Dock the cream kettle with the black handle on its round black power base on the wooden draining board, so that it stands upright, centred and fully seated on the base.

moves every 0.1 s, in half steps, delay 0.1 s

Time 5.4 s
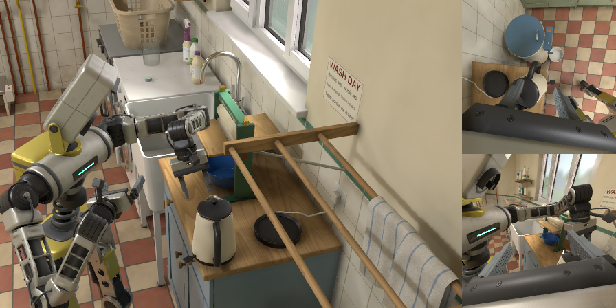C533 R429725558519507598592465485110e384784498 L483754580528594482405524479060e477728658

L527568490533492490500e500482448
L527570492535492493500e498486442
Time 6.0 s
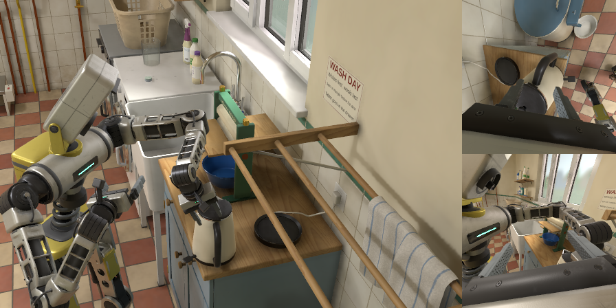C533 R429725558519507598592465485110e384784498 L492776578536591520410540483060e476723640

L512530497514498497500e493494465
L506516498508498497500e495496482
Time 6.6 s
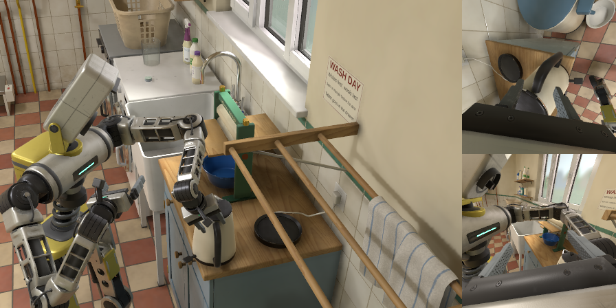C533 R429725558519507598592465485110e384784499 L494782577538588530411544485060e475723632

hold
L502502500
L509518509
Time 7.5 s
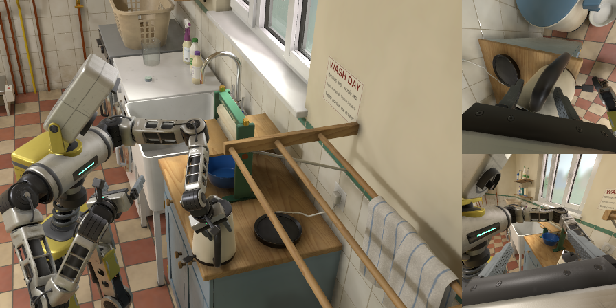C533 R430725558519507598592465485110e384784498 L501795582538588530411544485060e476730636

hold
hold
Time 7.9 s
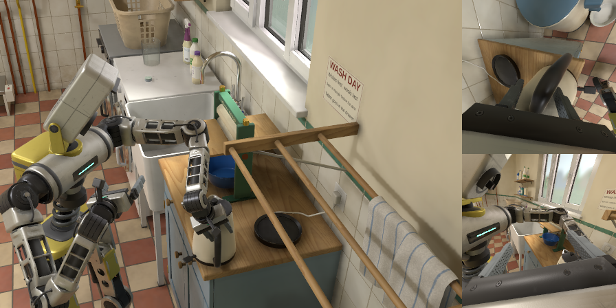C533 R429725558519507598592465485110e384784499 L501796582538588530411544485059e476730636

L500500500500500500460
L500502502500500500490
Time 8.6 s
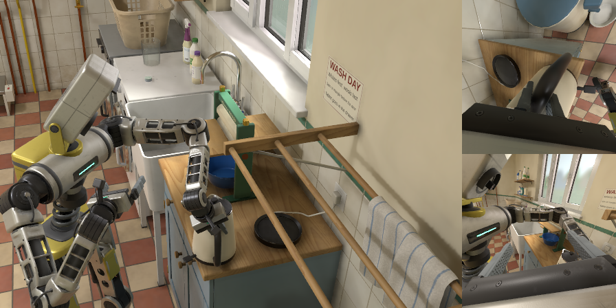C533 R430725558519507598592465485110e384784498 L501794583538588528411544485024e477729637

L493460514504500500500
hold
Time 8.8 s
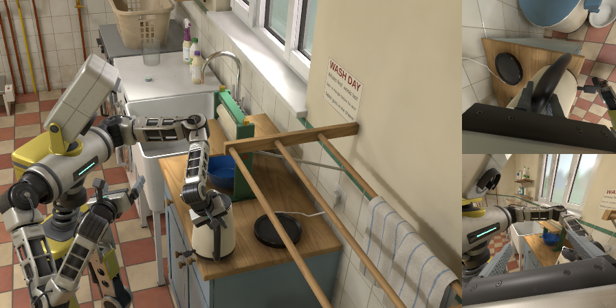C533 R430725558519507598592465485110e384784498 L500789585538588528411544485024e477727640

L498492500
hold
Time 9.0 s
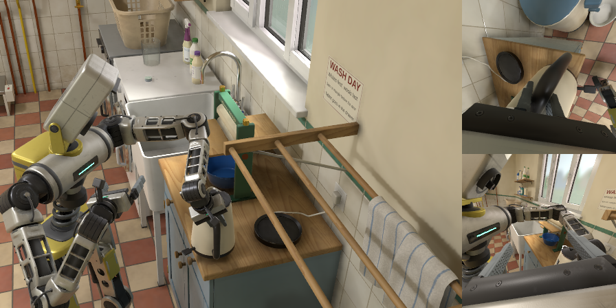C533 R430725558519507598592465485110e384784498 L500789585538588528411544485024e477726640

L498494500504500500500
L498494500
L500494504504504500500
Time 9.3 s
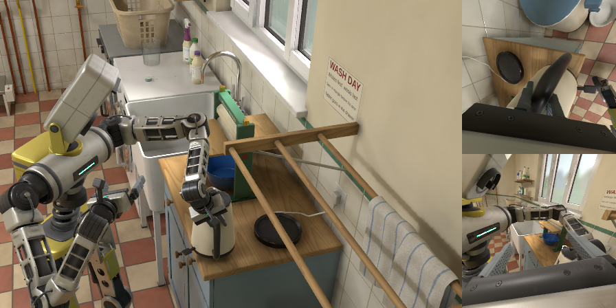C533 R430725558519507598592465485110e384784499 L500788585538588529411544485024e477726640

L505492514504508500500
L510488525504514502500
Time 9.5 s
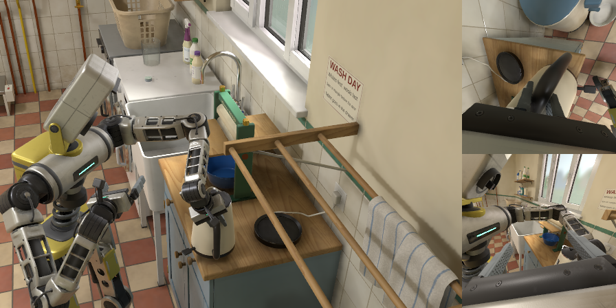C533 R430725558519507598592465485110e384784499 L500788585539588528411544486024e477726641

L516484533506522502500
L523482542506528500500
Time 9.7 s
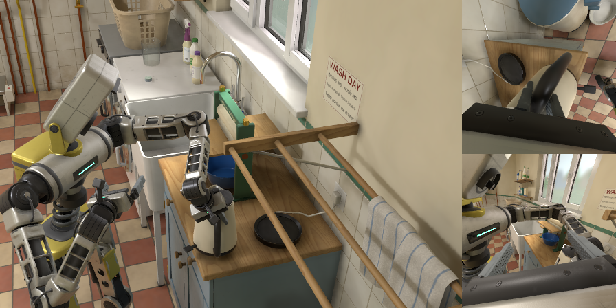C533 R430725558519507598592465485110e384784498 L502788589540588526410543493024e477725647

L532480549504530500500
L542478551504530502500
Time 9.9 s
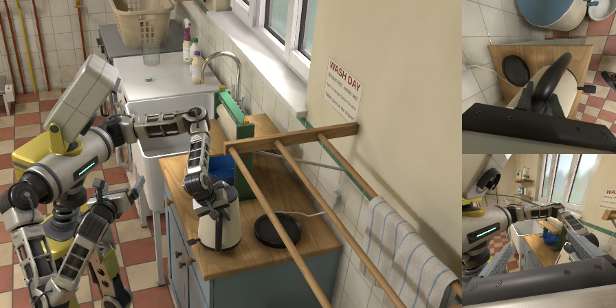C533 R430725558519507598592465485110e384784499 L504786592543588523410544501024e477725650

L554480550504530502500
L567482543504530500500
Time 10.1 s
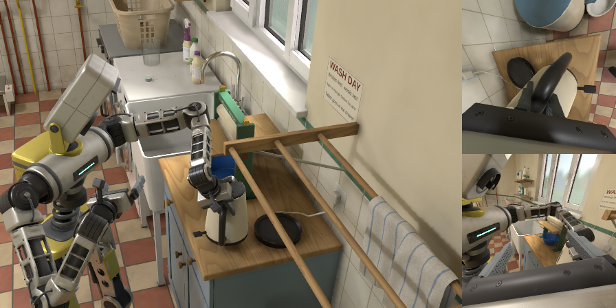C533 R430725558519507598592465485110e384784498 L508785598544588518410543512024e476724659

L577486538504530498500e488500547
L588490531504528498500e492500529
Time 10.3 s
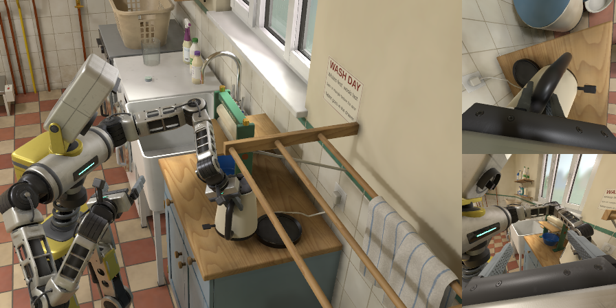C533 R430725558519507598592465485110e384784499 L516784603546588512412543522024e475725665

L593492523504524500500e497506512
L587496515504520500500e502508494
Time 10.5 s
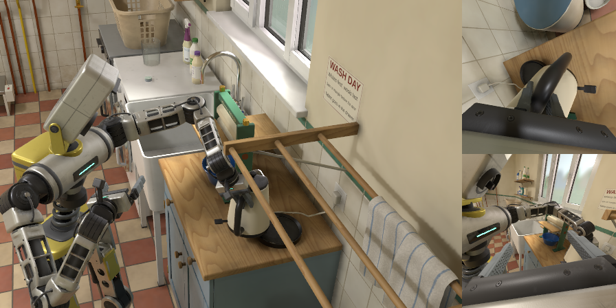C533 R430725558519507598592465485110e384784498 L525783606547588507416543532024e474725669

L577500510504516498500e503506486
L566500507504514498500e505510480
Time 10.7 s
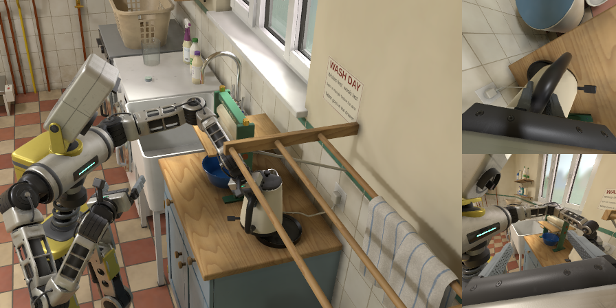C533 R430725558519507598592465485110e384784499 L536783608547588503418542539024e474726669

L550498504504510498500e505510480
L530498500504506498500e501504488
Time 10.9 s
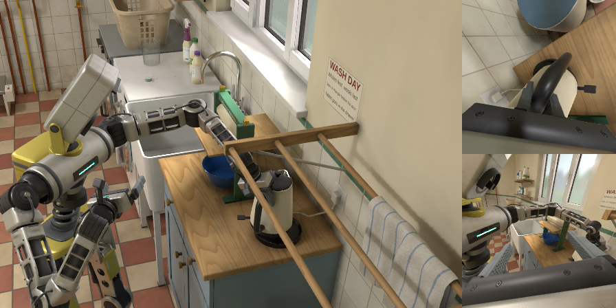C533 R430725558519507598592465485110e384784498 L543784609547588500421542543024e475728667

L512496497e498500494
L500494498e498498498
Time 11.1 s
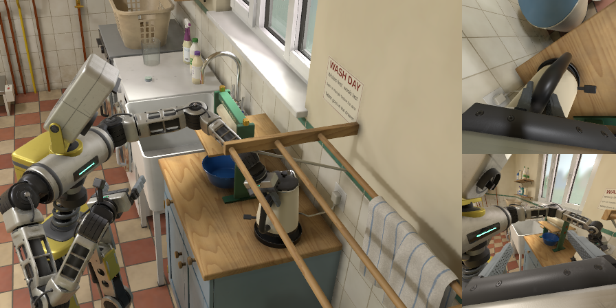C533 R430725558519507598592465485110e384784498 L547785610548588499422543546024e475729666

Le500494502
L498492498502500498500
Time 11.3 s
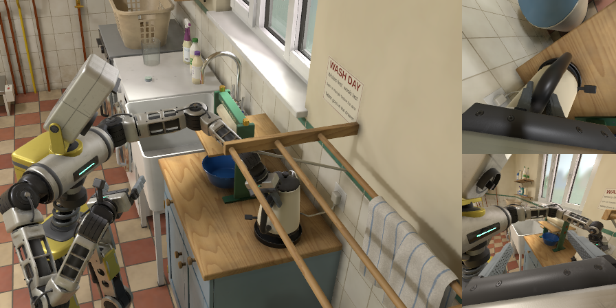C533 R430725558519507598592465485110e384784498 L548785610547588500422542546024e476729665

L498498500
L498512500502500496500
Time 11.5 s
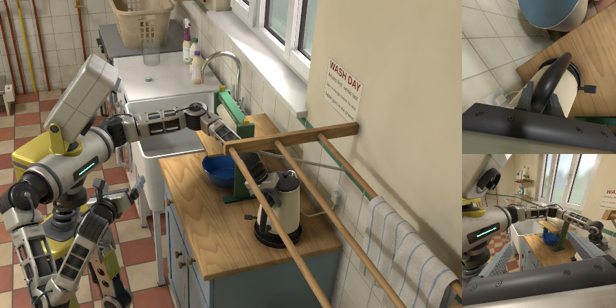C533 R430725558519507598592465485110e384784498 L548785610547588499422542546024e476729665

L500522502
L500520502
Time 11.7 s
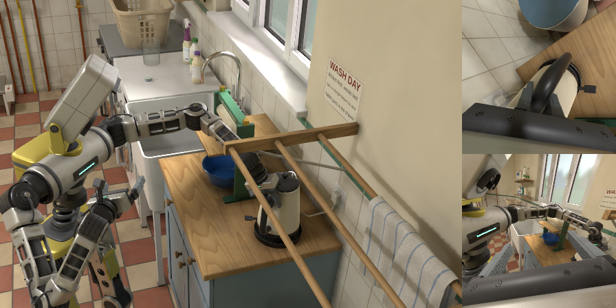C533 R430725558519507598592465485110e384784498 L548786609548588499422543546024e476730666

L498514500
L496506498
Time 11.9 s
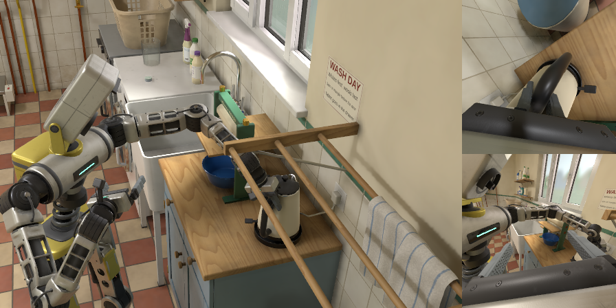C533 R430725558519507598592465485110e384784498 L548790610548588499422543545024e476731665

L498502500
hold
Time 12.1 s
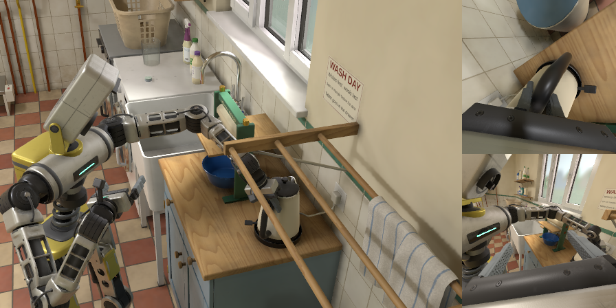C533 R430725558519507598592465485110e384784498 L548791609548588499422543546024e476732665

L498496502502500498500
hold
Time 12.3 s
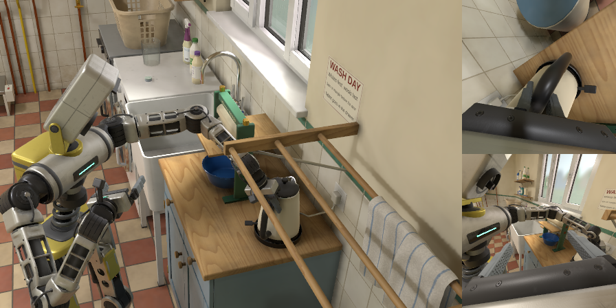C533 R430725558519507598592465485110e384784498 L548792609549587499422544546024e476732665

hold
L500498500498500500536
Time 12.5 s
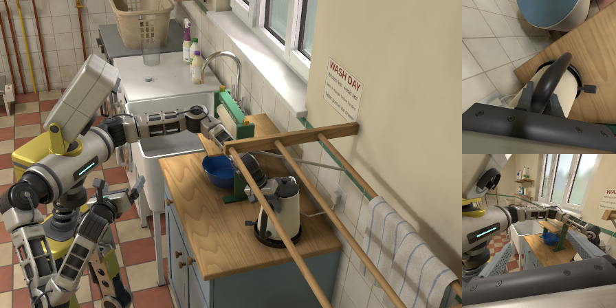C533 R430725558519507598592465485110e384784498 L548792610549587499423544546024e476732665

hold
hold
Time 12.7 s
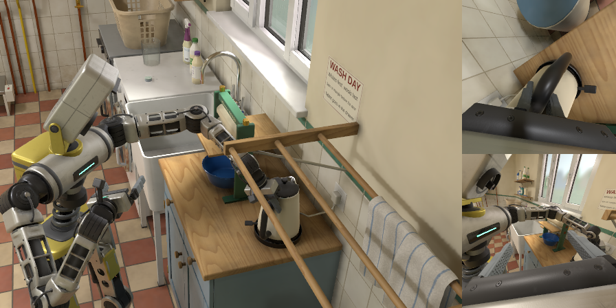C533 R430725558519507598592465485110e384784498 L548792609549587498423544545025e476732666

hold
L494496502e500490500
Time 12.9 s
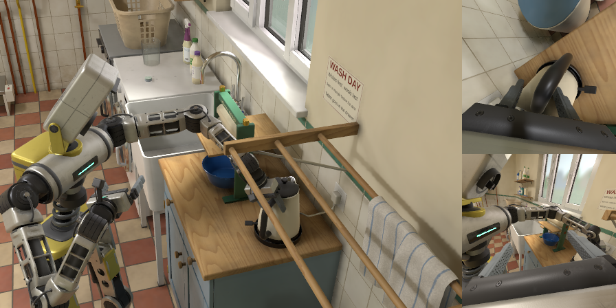C533 R429725558519507598592465485110e384784498 L548791609549587498423545545060e476732666

L484476501
L472452502
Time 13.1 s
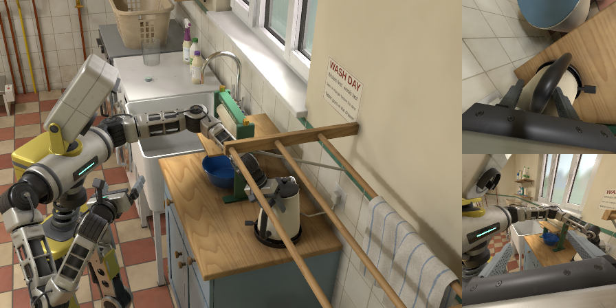C533 R430725558519507598592465485110e384784498 L547791610549587498423544545060e476731666

L457434507
L451428512
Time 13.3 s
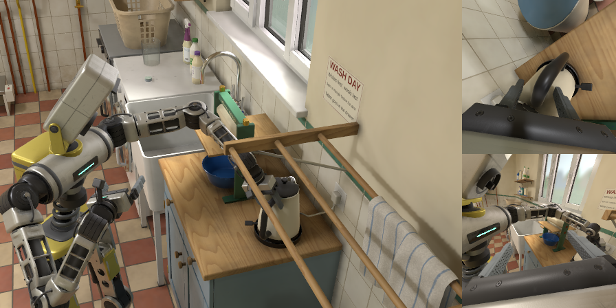C533 R429725558519507598592465485110e384784498 L544786610549587498423544545060e475729668

L450436518
L458452521
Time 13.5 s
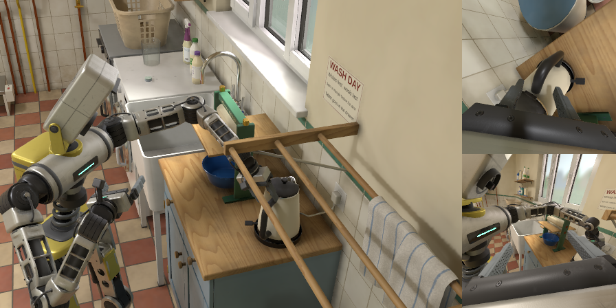C533 R429725558519507598592465485110e384784498 L538776611549587498423545545060e472724675

L469468518502500502500
L479482512
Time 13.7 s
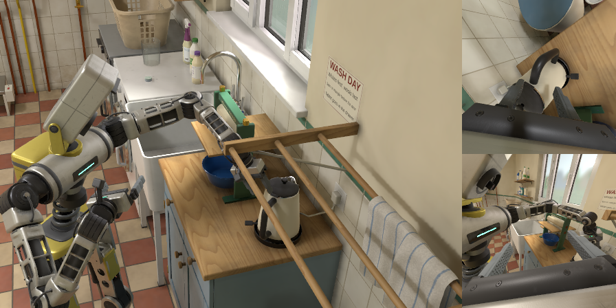C533 R429725558519507598592465485110e384784498 L534771614549587498423545545060e470723678

L490492505
hold
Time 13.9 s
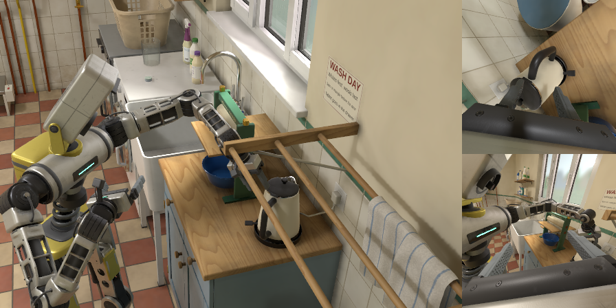C533 R429725558519507598592465485110e384784498 L532770615549587499423544546060e470723678

hold
hold
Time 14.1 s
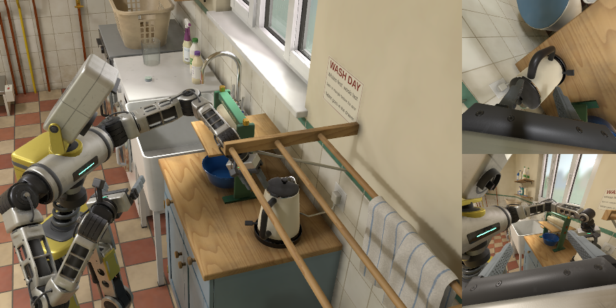C533 R429725558519507598592465485110e384784498 L531770615549587499423544546060e470722679

hold
hold
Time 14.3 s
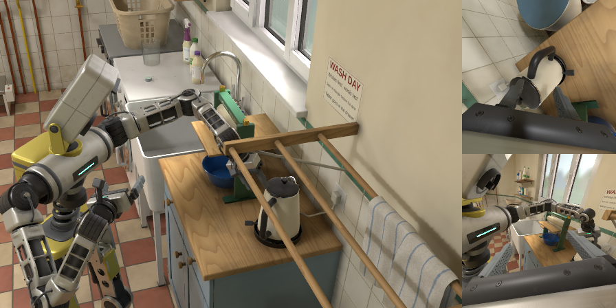C533 R429725558519507598592465485110e384784498 L532770615549587499422544546060e470722679

hold
hold
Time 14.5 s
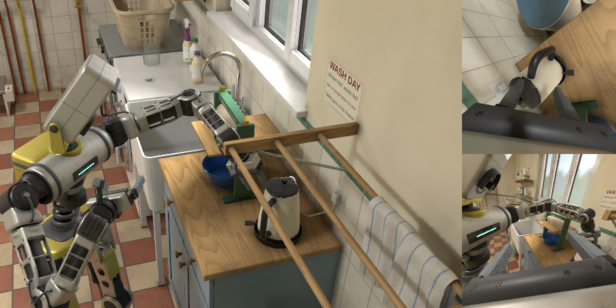C533 R429725558519507598592465485110e384784498 L532770615549587499422544546060e470722679

hold
hold
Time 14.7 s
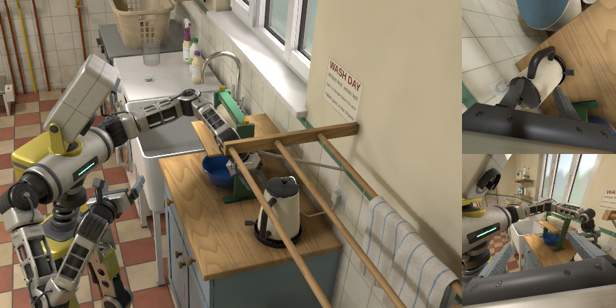C533 R429725558519507598592465485110e384784498 L532770615548587499422544546060e470722679

done
